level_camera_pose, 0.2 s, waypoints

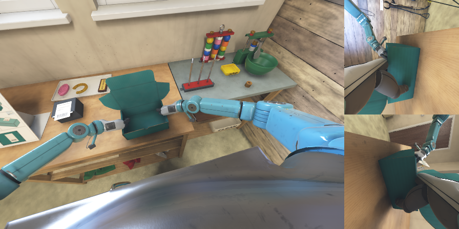R -50 574 401, -31 76 57, -93 -13 -33, 5, tips 17 41 122, 21 61 124, 5 62 124. L -272 573 322, 1 73 68, -99 10 -9, 3, tips 15 -38 123, 23 -57 125, 5 -56 125. Base. Head -15 57. Camera 609, 0 84 54, 100 0 0
R487643350469576557407487467005t500500500i500500500m500500500 L432643330501573568401510491003t500500500i500500500m500500500 B500500500 E500500

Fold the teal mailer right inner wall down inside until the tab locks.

R487644350468575558407487466000t499508497i500499500m500497499 L432645330501574567401509491000t503475489i497518492m500509496
